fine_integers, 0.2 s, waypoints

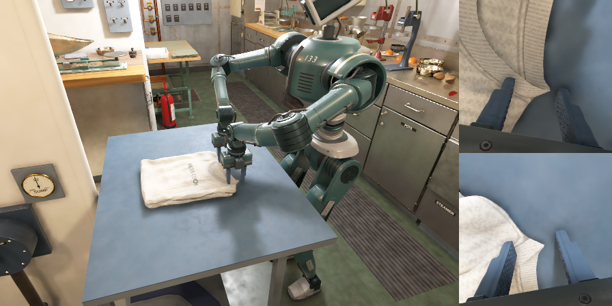R 383 -76 835, -1 0 -100, -100 -1 1, 46. L 389 84 837, 1 -1 -100, -100 -1 -1, 46. Base. Camera 652 917 1490, -24 -82 -52, -96 28 0
38333,-7567,83542,22243,-22105,-66,4575,38853,8438,83705,22283,-22143,231,4648,0,0,0

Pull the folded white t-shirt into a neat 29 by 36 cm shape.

38536,-7622,83347,22228,-22096,-88,4180,38956,8453,83507,22269,-22133,191,4155,-25,-1,0
